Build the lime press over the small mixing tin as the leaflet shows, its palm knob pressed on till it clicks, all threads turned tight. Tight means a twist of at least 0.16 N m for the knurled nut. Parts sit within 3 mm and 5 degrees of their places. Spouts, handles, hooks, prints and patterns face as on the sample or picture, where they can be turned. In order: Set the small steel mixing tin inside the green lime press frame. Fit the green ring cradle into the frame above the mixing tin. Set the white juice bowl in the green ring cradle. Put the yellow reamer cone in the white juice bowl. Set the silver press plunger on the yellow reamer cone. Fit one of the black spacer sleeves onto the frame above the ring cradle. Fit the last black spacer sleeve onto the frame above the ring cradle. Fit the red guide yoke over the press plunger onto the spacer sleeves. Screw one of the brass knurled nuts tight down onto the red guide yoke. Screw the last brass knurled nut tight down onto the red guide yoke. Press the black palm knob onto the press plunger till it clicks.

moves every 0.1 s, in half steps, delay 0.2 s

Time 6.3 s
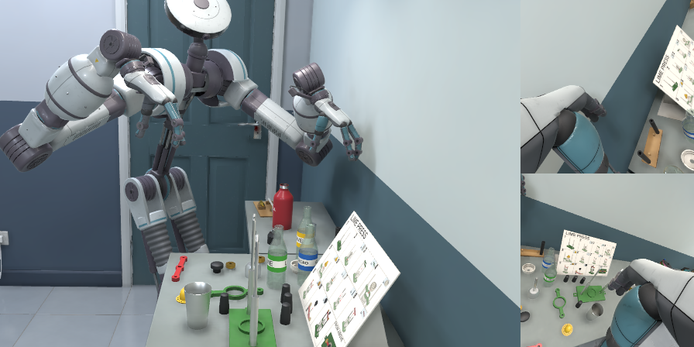C513 R436559592500600500582500443119t521486652i530630654m506630655e332578628 L562578659500600500417500556119t521514652i530370654m506370654e558596761

hold
B499498500
B498495500
B496489500
B493483500
B490477500
B489473500
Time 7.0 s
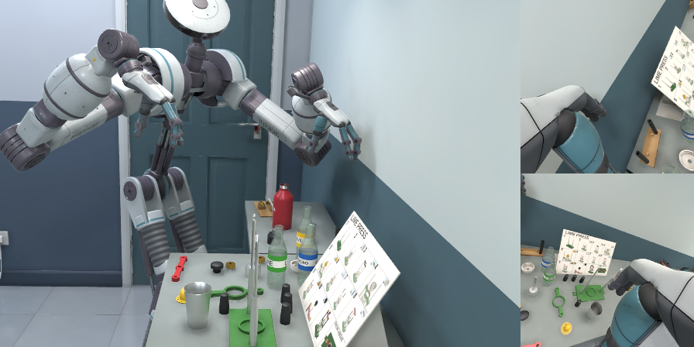C513 R434559590499600500582501443119t521486652i530630654m506630655e330578627 L560578658500600499417500556119t521514652i530370654m506370654e557596760

B487469500
B486466500
B485463501
B485462501
B484461500
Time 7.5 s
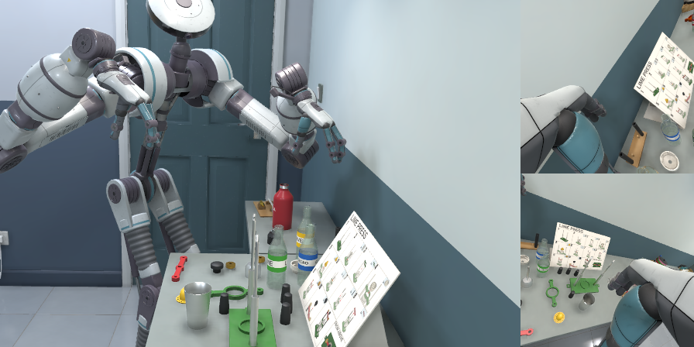C513 R420559581500600500582501443119t521486652i530630654m506630655e317578619 L546578648500600500417500556119t521514652i530370654m506370654e544596752

B484462500
B485464500
B486466500
B487469500
B489472500
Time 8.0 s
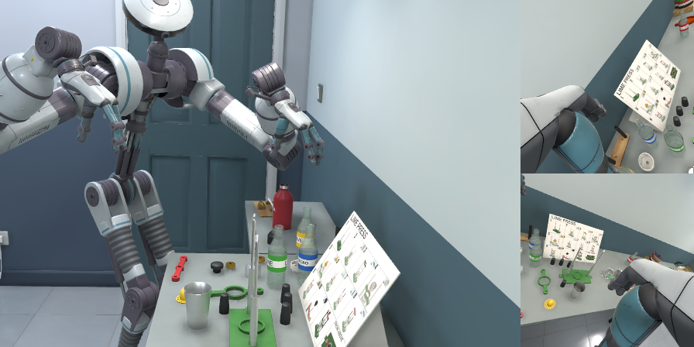C513 R402559569500600500582500443119t521486652i530630654m506630655e300578607 L528578637500600500417500556119t521514652i530370654m506370654e526596740

B491477500
B493482500
B495488500
B497494500
hold
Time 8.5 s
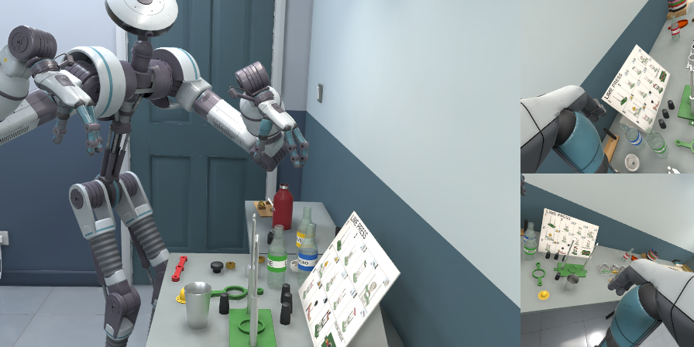C513 R392560562500600501582500443119t521486652i530630654m506630655e288578599 L517578629500600500417500556119t521514652i530370654m506370654e514596732

B500498501
B500496503
B500493504
B499491505
B499489505
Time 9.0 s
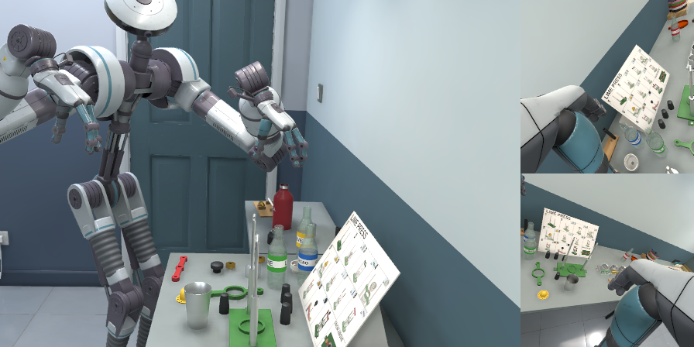C513 R392559561500600500583500444119t521486652i530630654m506630655e287578597 L517578629500600500417500556119t521514652i530370654m506370654e512596731

B499487507
B499485508
B498483509
B498481510
B498480511
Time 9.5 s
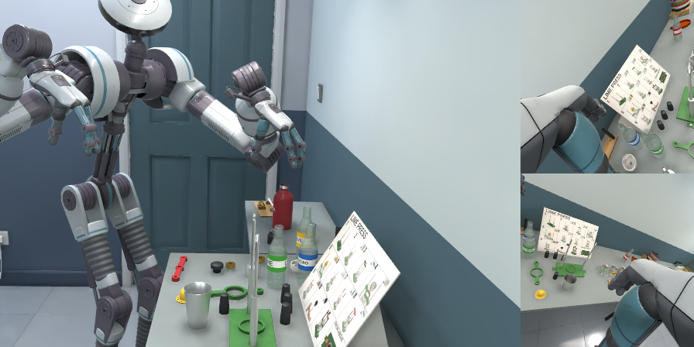C513 R391559556500600500584500446119t521486652i530630654m506630655e286578591 L515578627500600500416500554119t521514652i530370654m506370654e509596730

B499478512
B498476513
B498473514
B498472515
B498470515
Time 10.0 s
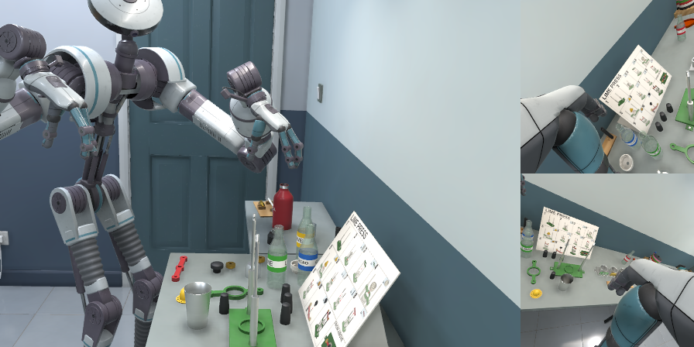C513 R392559548500600500586500449119t521486652i530630654m506630655e285578579 L512578624500600500413500550119t521514652i530370654m506370654e502596726

B498469516
B498468517
B497466518
B497465519
B497463520
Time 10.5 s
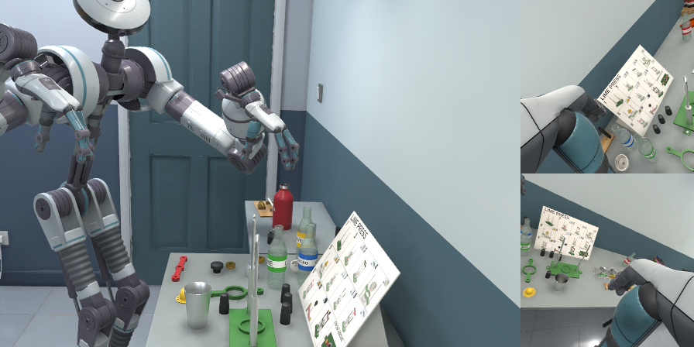C513 R393559536500600500589500454119t521486652i530630654m506630655e285578561 L509578619500600500411500545119t521514652i530370654m506370654e493596721

B498462520
B498461520
B497461521
B497460522
B497459522
